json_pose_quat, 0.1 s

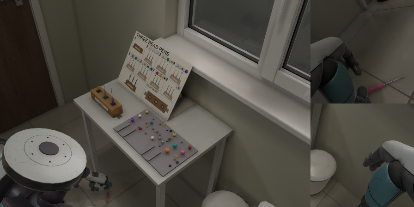R 594 -582 796, 0 0 -100, 100 0 0, 119, tips 21 -14 152, 30 130 154, 6 130 155. L 623 321 105, 3 -5 -100, -74 67 -6, 15, tips 24 -33 133, 26 -82 135, 9 -54 93. Base. Camera -16 -640 1823, 57 47 -67, 64 -77 0
{"right": {"position": [0.594, -0.582, 0.796], "rotation": [0.001, -0.707, -0.707, 0.002], "gripper": 0.119, "thumb": [0.021, -0.014, 0.152], "index": [0.030, 0.130, 0.154], "middle": [0.006, 0.130, 0.155]}, "left": {"position": [0.623, 0.321, 0.105], "rotation": [0.005, -0.405, 0.914, -0.030], "gripper": 0.015, "thumb": [0.024, -0.033, 0.133], "index": [0.026, -0.082, 0.135], "middle": [0.009, -0.054, 0.093]}, "base": [0.000, 0.000, 0.000]}

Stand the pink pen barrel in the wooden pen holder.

{"right": {"rotation": [0.001, -0.707, -0.707, 0.001]}, "left": {"position": [0.636, 0.307, 0.058], "rotation": [0.009, -0.405, 0.914, -0.029], "thumb": [0.024, -0.032, 0.133], "index": [0.026, -0.081, 0.135], "middle": [0.009, -0.054, 0.092]}}
